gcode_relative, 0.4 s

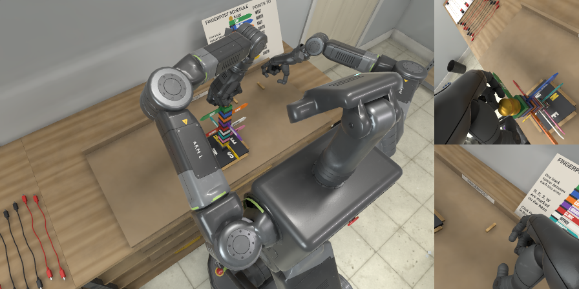R 472 -341 178, -10 29 -95, 94 34 0, 25, tips 16 19 106, 16 75 108, 6 43 74, -10 40 66, -21 39 60. L 397 -50 314, -10 -22 -97, -15 -96 23, 23, tips 17 -20 107, 17 -73 108, 6 -44 74, -10 -40 66, -22 -39 59. Base. Camera -76 328 1004, 43 -31 -85, -57 -82 1

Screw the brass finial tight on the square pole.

T1 G91 G1 X-0.2 Y-0.2 Z0.1 A0.0 B0.0 C0.0 S25.6
T2 G91 G1 X-0.5 Y-0.8 Z0.0 A0.1 B0.0 C5.4 S23.2
